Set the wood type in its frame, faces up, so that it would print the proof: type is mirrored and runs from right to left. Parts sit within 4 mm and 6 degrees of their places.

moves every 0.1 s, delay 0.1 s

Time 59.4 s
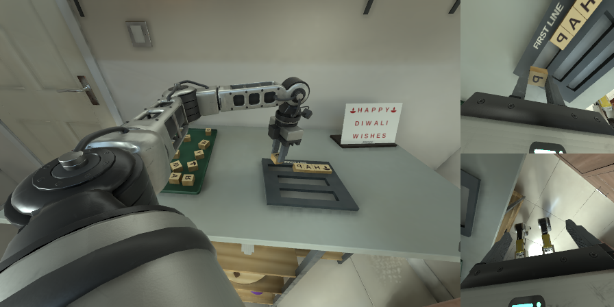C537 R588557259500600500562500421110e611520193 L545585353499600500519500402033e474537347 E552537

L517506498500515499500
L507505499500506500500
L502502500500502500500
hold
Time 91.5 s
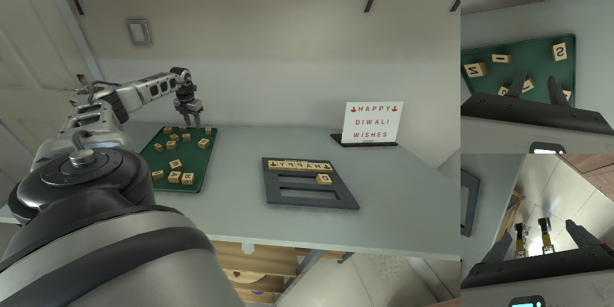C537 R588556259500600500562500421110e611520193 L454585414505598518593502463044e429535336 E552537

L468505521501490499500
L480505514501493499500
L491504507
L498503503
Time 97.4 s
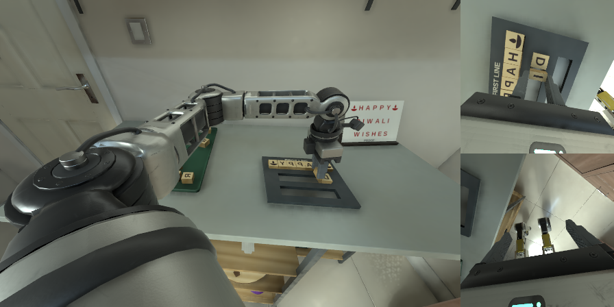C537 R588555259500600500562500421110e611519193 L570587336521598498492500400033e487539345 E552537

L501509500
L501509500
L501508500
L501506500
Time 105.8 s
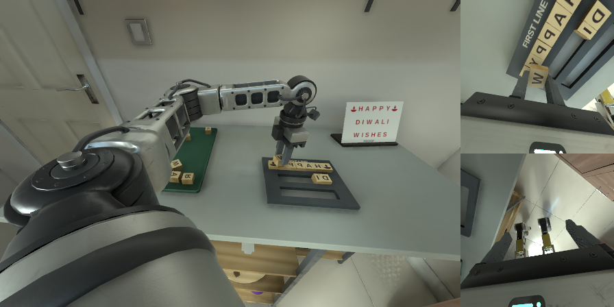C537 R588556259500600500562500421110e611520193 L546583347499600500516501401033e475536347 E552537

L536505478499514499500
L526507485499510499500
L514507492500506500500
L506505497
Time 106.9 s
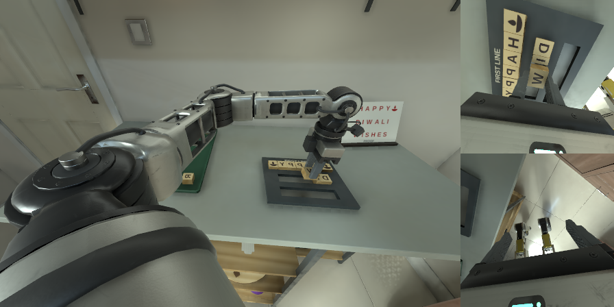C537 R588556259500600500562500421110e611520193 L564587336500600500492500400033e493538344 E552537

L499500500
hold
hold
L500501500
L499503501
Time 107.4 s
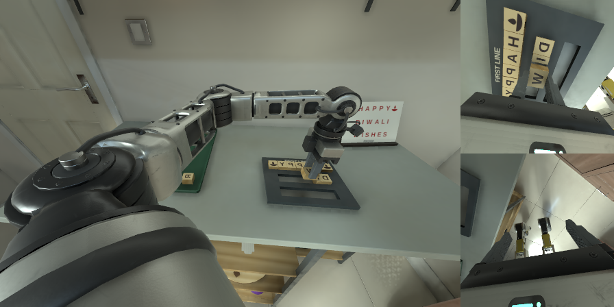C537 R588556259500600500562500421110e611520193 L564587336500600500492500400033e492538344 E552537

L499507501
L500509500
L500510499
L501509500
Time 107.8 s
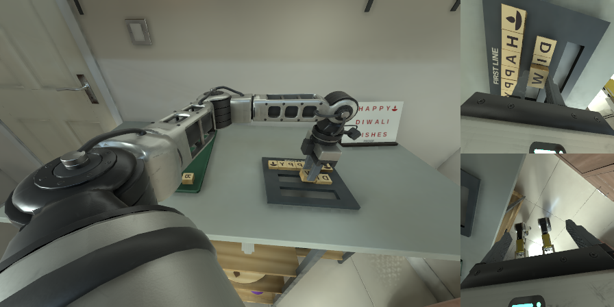C537 R588556259500600500562500421110e611520193 L563591336499600500492500400033e492540344 E552537

L501508500
L502506500
L502504500
L502502500
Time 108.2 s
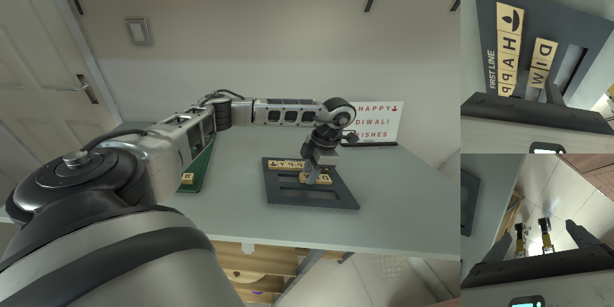C537 R588556259500600500562500421110e611520193 L564593337499600500492500400033e492541344 E552537

L501501500
hold
hold
L500500500500500500511
hold
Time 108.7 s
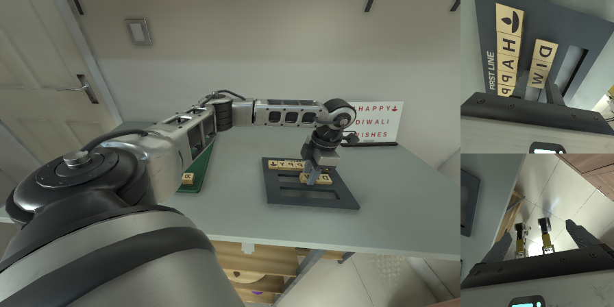C537 R588556259500600500562500421110e611520193 L564594337500600500492500400034e493541344 E552537

hold
hold
L500499500
L500496500
L499489500
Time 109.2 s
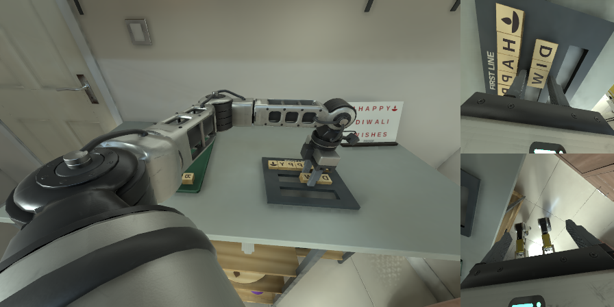C537 R588556259500600500562500421110e611520193 L564593336500600500492500400044e493541344 E552537

L497480500500499500500
L490480502500494500500
L479487503500488500500
L466495505500481500500
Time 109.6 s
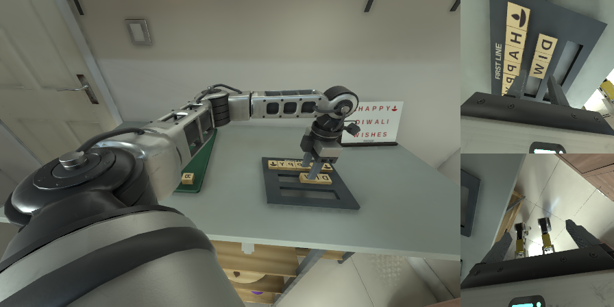C537 R588556259500600500562500421110e611520193 L561586337500600500498500400044e491538344 E552537

L454499507500474500500
L447500508500469500500
L444500509500467500500
L443500509500467500500
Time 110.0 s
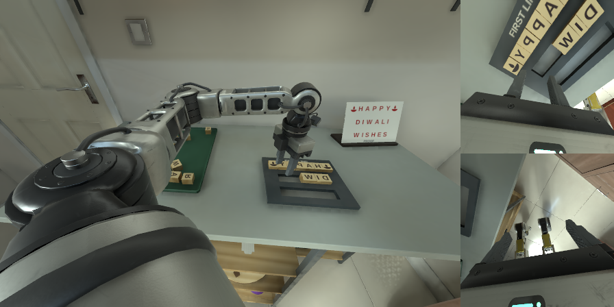C537 R588556259500600500562500421110e611520193 L538585341500600501544500410044e466538347 E552537

L443500509499467500500
L443500509499467500500
L443500509500467501500
L443500508500468501500
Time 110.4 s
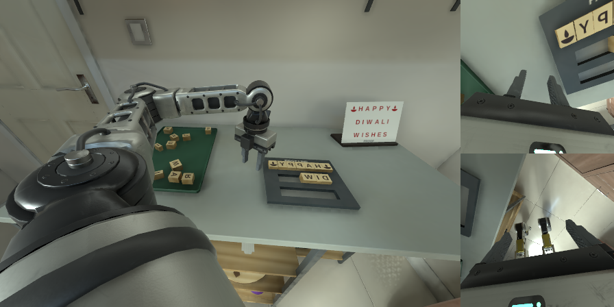C537 R588556259500600500562500421110e611520193 L512585344500600501582500442044e440537342 E552537

L443501508499468500500
L443500509500467500500
L443500509500467501500
L443500509500468501500e459496462
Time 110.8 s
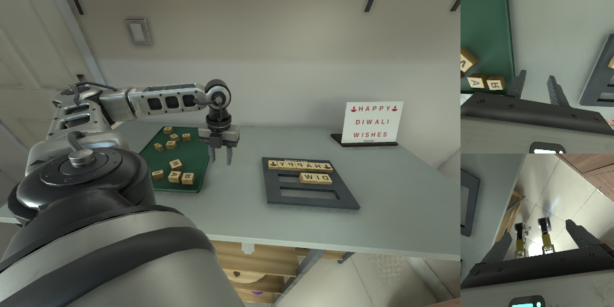C537 R588556259500600500562500421110e611520193 L491585347501600501598500482044e423534331 E552537

L443500509500468500500e464498459
L444501509500468500500e470498460
L446503508499469501500
L453504507500473500500
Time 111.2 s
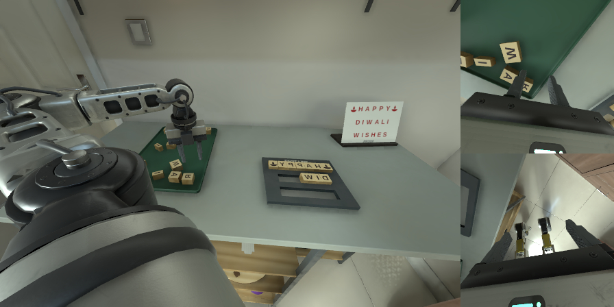C537 R588556259500600500562500421110e611520193 L463586352500600500593500536044e404532310 E552537

L464505505500479500500
L477505504500487501500
L490505502500494501500
L496503501
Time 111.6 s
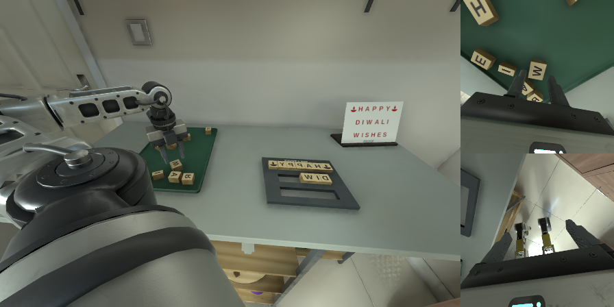C537 R588556259500600500562500421110e611520193 L452588353500600500583500555044e401531303 E552537

hold
hold
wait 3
L501500500
hold
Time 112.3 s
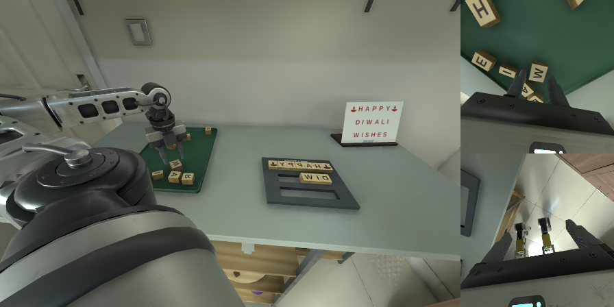C537 R588556259500600500562500421110e611520193 L452588353500600500583500556044e401531302 E552537

hold
hold
L501506500
L501512500
L501515500
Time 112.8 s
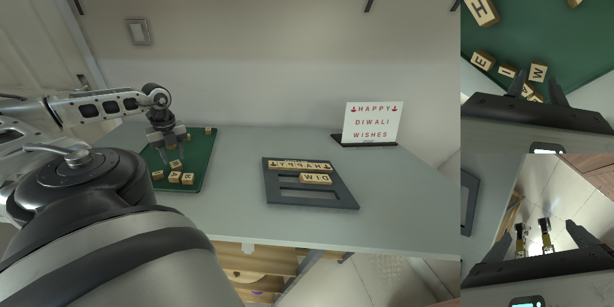C537 R588556259500600500562500421110e611520193 L452589353500600500583500556044e401531303 E552537

L500514500e500504501
L500508500
L500503500500500500476
hold
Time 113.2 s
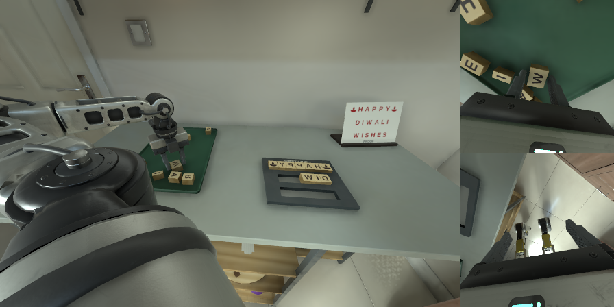C537 R588557259500600500562500421110e611520193 L452595353500600500583500556044e401532303 E552537

hold
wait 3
L500499500
L500497500
L500492500
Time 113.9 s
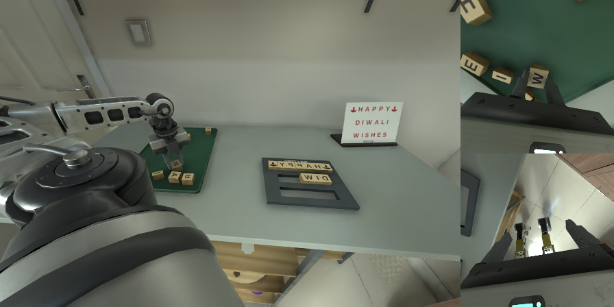C537 R588557259500600500562500421110e611520193 L452595353500600500583500556033e401532303 E552537

L500482500
L501475499
L506477499500503500500
L513485498500507500500
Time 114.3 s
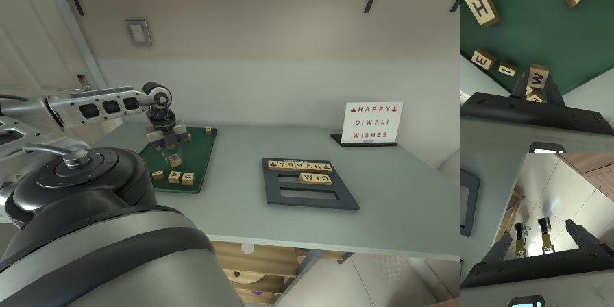C537 R588557259500600500562500421110e611520193 L454586353500600500584500554033e401531303 E552537

L527493496500514500500
L541498493500521500500
L551500490500527500500e522506536
L557500489500531500500e528508541
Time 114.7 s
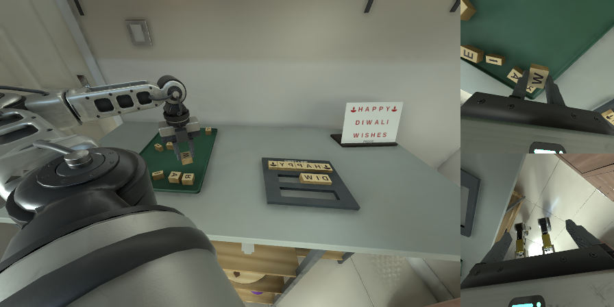C537 R588557259500600500562500421110e611520193 L470584350499600500596500527033e407532314 E552537

L560500488500532499500
L561500487500531499500
L560500487500531500500
L560500486500531500500
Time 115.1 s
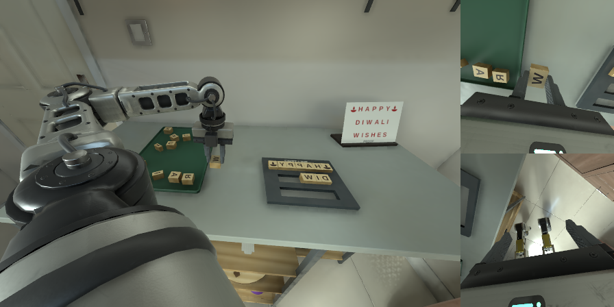C537 R588556259500600500562500421110e611520193 L493584345500600501599500486033e420534329 E552537

L560500486500531499500
L560500485500531499500
L560500484500531500500
L560500484500531500500
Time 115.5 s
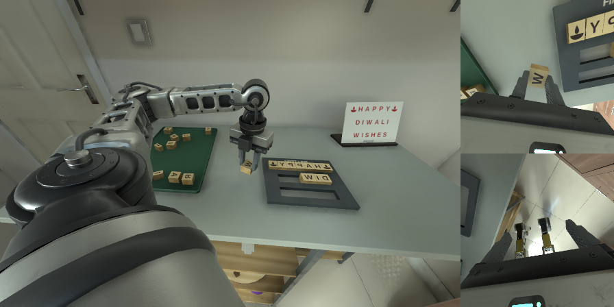C537 R588556259500600500562500421110e611520193 L519584339500600500581500442033e444537343 E552537

L559500483500531500500e561500509
L559500482500530499500
L559499482500530499500
L558500481500531500500
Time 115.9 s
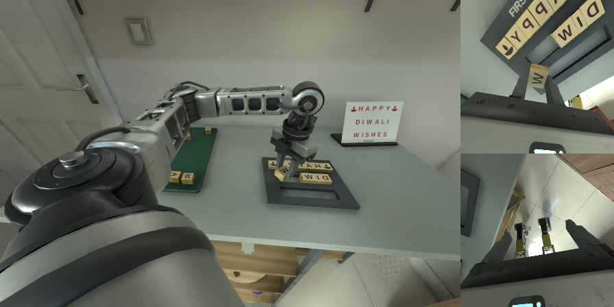C537 R588556259500600500562500421110e611520193 L545583332500600500546500411033e472537348 E552537

L556502481500530499500
L553504482500528499500
L543506485500523499500
L530507489500516499500
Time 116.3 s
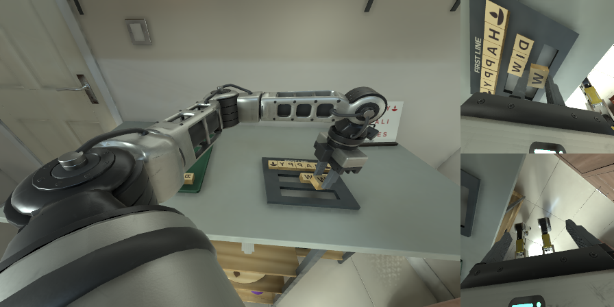C537 R588556259500600500562500421110e611520193 L570585323500600500501500400033e501538340 E552537

L516506495500509499500
L507504498
L502503500500501500500
hold
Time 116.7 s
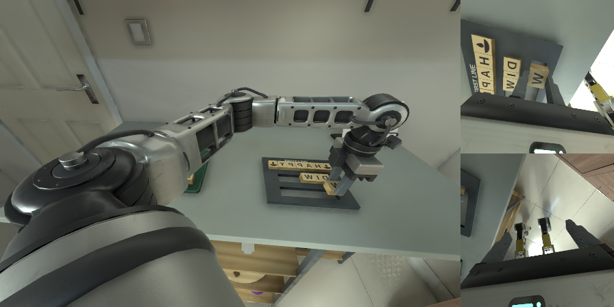C537 R588556259500600500562500421110e611520193 L575587321500600500492500400033e505538338 E552537

hold
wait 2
L498500500
L497500500500500501500
L498501500
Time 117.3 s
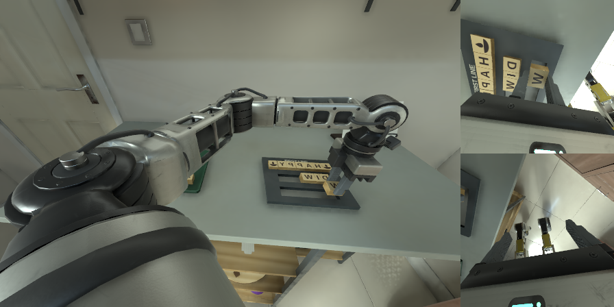C537 R588556259500600500562500421110e611520193 L574587322500600500492500400033e505539339 E552537

L500503500
L500507500
L500509500
L500510500
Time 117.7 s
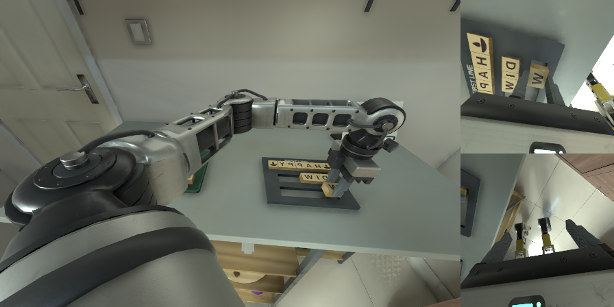C537 R588556259500600500562500421110e611520193 L574589322499600500492500400033e505539339 E552537

L501509500
L501508500
L502506500
L502504500
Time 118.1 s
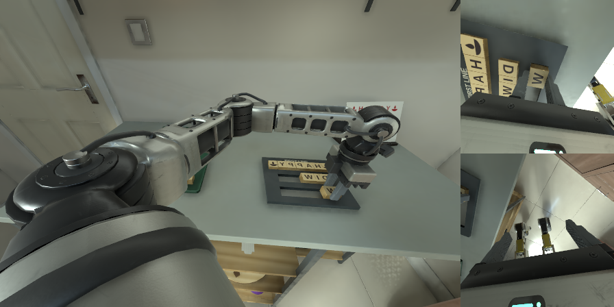C537 R588556259500600500562500421110e611520193 L574593322499600500492500400033e505541338 E552537

L502502500
L501501500
hold
hold
L500501500500500500511
